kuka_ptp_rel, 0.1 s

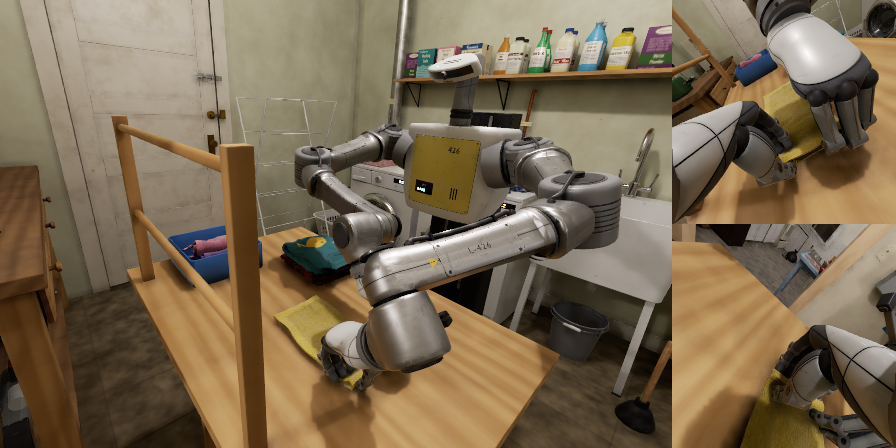R joints 84 14 -83 81 83 -41 -7, 614 227 819, 11 0 -99, 0 100 0, 20, tips 15 32 134, 25 68 136, 7 68 136, -11 71 131. L joints 77 48 -82 59 139 -70 -74, 703 230 818, -15 -8 -99, -1 100 -8, 21, tips 15 -30 134, 25 -67 135, 7 -68 134, -12 -69 131. Torso joints 636. Base. Camera 1026 521 1252, -63 -69 -34, -75 66 4

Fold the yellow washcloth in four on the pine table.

R: PTP_REL {A1 -0.06, A2 0.20, A3 -0.02, A4 0.20, A5 -0.02, A6 0.02, A7 -0.01}
R: GRIP(11.2)
R: SET_thumb({thumb_x 0.2, thumb_y 1.4, thumb_z -0.1})
R: SET_index({index_x 0.0, index_y -1.5, index_z -0.4})
R: SET_middle({middle_x 0.0, middle_y -1.6, middle_z -0.5})
R: SET_ring({ring_x 0.0, ring_y -1.1, ring_z 0.0})
L: PTP_REL {A1 0.00, A2 -0.19, A3 0.08, A4 -0.02, A5 -0.11, A6 0.09, A7 0.16}
L: GRIP(14.8)
L: SET_index({index_x 0.0, index_y 1.7, index_z -0.1})
L: SET_middle({middle_x 0.0, middle_y 1.0, middle_z 0.2})
L: SET_ring({ring_x 0.0, ring_y 1.4, ring_z 0.0})
